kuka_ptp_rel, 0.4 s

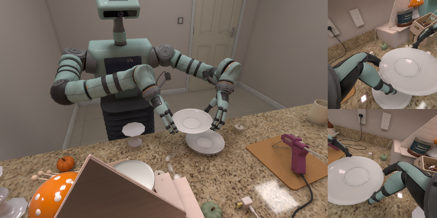R joints 89 22 -60 91 70 -94 135, 551 127 113, 9 52 -85, 98 -21 -2, 76, tips 11 -4 105, 17 84 105, 3 85 105. L joints 51 61 -16 96 105 -87 59, 573 257 114, -8 -47 -88, -99 13 3, 73, tips 11 2 105, 17 -83 105, 4 -83 105. Torso joints 222. Camera 1015 -47 472, -82 24 -52, 28 96 0

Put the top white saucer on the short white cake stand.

R: PTP_REL {A1 -6.01, A2 15.15, A3 2.77, A4 18.68, A5 4.62, A6 -3.19, A7 3.03}
R: GRIP(72.3)
L: PTP_REL {A1 4.04, A2 -3.85, A3 -6.78, A4 11.72, A5 -7.97, A6 -0.80, A7 17.22}
L: GRIP(69.8)
L: SET_thumb({thumb_x 0.9, thumb_y 0.0, thumb_z 0.5})
